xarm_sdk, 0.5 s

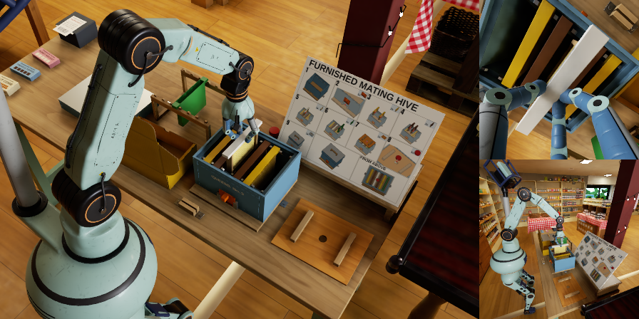R 440 -74 214, -2 -8 -100, -16 98 -8, 14, tips 0 -26 147, 4 6 146, -10 5 145. Base. Camera -295 -681 1284, 48 40 -78, 64 -77 0
arm.set_servo_cartesian([440.2, -74.5, 214.3, -175.6, -1.9, -170.9])
arm.set_gripper_position(84)
arm.move_thumb(0.0, -26.4, 147.3)
arm.move_index(3.8, 6.3, 146.2)
arm.move_middle(-9.9, 5.4, 144.7)
base.move(0.0, 0.0, 0.0)

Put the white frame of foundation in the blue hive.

arm.set_servo_cartesian([439.0, -74.0, 154.4, -175.5, -1.7, -170.9])
arm.set_gripper_position(4)
arm.move_thumb(0.0, -9.9, 140.3)
arm.move_index(-0.1, -7.6, 140.8)
arm.move_middle(-6.5, -3.5, 141.3)
